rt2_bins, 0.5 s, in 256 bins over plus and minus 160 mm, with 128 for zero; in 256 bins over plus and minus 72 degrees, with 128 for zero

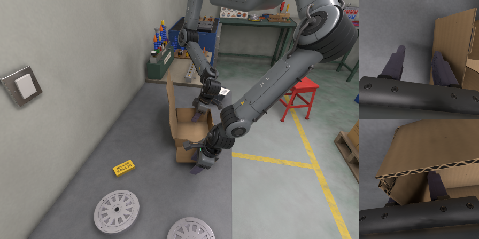R 249 37 27, 26 -26 -93, 57 82 -6, 32. L 445 322 53, 20 -36 -91, -60 -78 17, 50. Base. Camera 750 712 671, -41 -67 -62, -86 52 0

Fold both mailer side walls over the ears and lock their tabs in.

0 128 128 128 128 128 128 169 104 90 161 115 136 121 118 128 128 128
